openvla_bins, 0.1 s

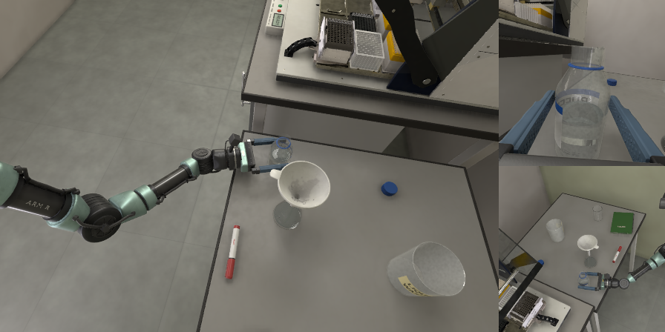R 107 -40 778, 99 -11 12, 15 86 -49, 80. Camera 713, 5 -50 -86

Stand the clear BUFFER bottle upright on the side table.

126 128 128 128 128 128 255
